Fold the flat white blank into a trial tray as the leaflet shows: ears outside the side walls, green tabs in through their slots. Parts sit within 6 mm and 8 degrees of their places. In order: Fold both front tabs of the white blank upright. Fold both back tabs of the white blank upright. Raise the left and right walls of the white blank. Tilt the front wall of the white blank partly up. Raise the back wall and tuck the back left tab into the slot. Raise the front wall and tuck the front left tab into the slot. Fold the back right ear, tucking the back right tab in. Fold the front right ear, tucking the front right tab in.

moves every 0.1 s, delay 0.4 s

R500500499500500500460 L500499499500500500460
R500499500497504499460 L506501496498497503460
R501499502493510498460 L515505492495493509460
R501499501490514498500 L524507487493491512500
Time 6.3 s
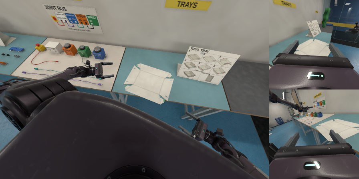C563 R577654272425507566566517573110e614578181 L459639364598507518518503402110e386581284 E529563

R500499501490515498460 L532509483492490513500
R501499503490515497460 L536510481492489513500
R501499504489515497460 L536511482492489513500
R500499504489515498470 L535512482492490513500
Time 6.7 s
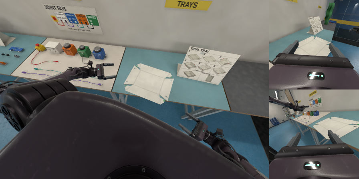C563 R577654272432514572573521565090e614575178 L464641362596517524524500403110e385580280 E529563

R500500504490515497500 L535513482491490513460
R500500503490515497500 L535513481492490513460e508516502
R499501502489515497500 L534514480492490513460e513522504
R500504502489515497500 L534515480492490513460e518528506
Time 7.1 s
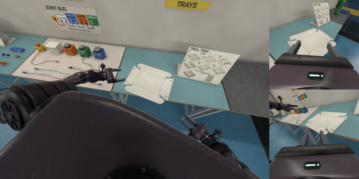C563 R578654274450529582586527543033e614568175 L480646354585539535540495409087e384580274 E529563

R502508503490514498500 L533515481492490513471e524534507
R504514504490514498500 L532517481492490513500e531538506
R506518506489515497500 L532518481492490514500e537540504
R505519506489515497500 L527516483491490514500e540537503
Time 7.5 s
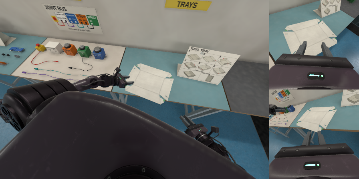C563 R578654276471544585594528517024e615563173 L495652346570559541555494417046e387587274 E529563

R504518505489515497500 L519514486491490513500e539531503
R504516504489515497500 L509509491494493509500e527520502
R502514503489515497500 L502503496498497504500e512509500
R499510502490514497500 Le504502500
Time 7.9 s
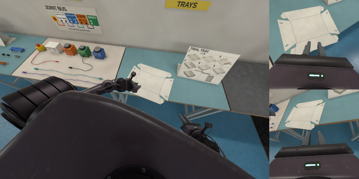C563 R580661279492558581596526491024e613568174 L510660337549576542568497427024e400603276 E529563

R497506501490514497500 L498500499
R497500497489515497500
R496492492489515497500
R496486488489515497500
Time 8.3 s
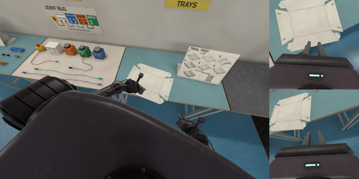C563 R581668280512571569592519466024e610579175 L513662334536584541574500433024e411612276 E529563

R498484486489515497500
R498488489492511498500
R498495495
hold
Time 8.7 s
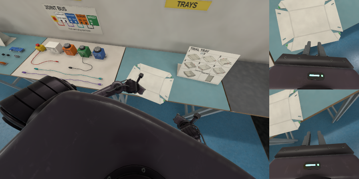C563 R580667279529580553582508444024e607588178 L514663334537584541574500433024e411612276 E529563

hold
hold
hold
hold
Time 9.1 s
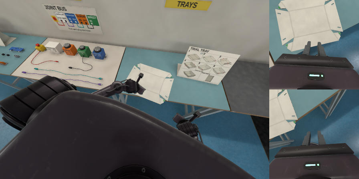C563 R580663275536584541575500434024e605591181 L514663334537584541574500433024e411612276 E529563

R498499498 L498499499
hold
hold
hold
B503500502
